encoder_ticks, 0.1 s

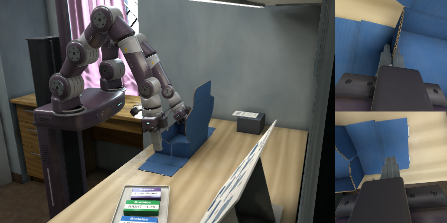R joints 5 35 -2 120 1 20 -1, 444 -223 82, 11 0 -99, -10 -99 -1, 0. L joints -13 -1 89 62 -149 7 155, 510 102 25, 60 -7 -80, -10 -99 1, 6. Torso joints 684. Base. Camera 797 -1186 535, -29 91 -30, 95 30 -2
2109,2449,2025,3416,2064,2275,2041,0,1903,2032,3057,2754,349,2132,3814,6,684,0,0,2048

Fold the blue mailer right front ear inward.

2182,2487,2036,3386,2074,2260,1958,0,1900,2047,3043,2765,362,2144,3805,0,684,0,0,2048
